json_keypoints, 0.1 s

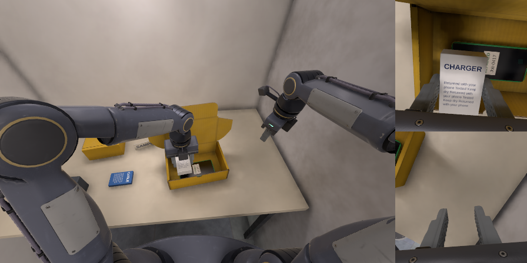R 449 -253 201, 17 4 -98, 68 -73 9, 36. L 401 56 94, -1 1 -100, 21 -98 -1, 54. Base. Head 0 46. Camera 53 -1 629, 69 0 -72, 0 -100 0
{"right": {"points": [428.9, -257.9, 319.0, 430.3, -232.9, 198.4, 468.2, -273.5, 203.3]}, "left": {"points": [402.3, 54.7, 213.8, 409.0, 19.4, 93.5, 393.5, 91.8, 94.2]}, "base": [0.0, 0.0, 0.000], "head": [0.000, 0.804]}

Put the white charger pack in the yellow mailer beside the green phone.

{"right": {"points": [428.8, -257.7, 319.1, 430.1, -232.7, 198.5, 468.0, -273.3, 203.4]}, "left": {"points": [410.7, 53.8, 173.2, 417.4, 20.0, 53.1, 402.9, 88.2, 53.3]}}
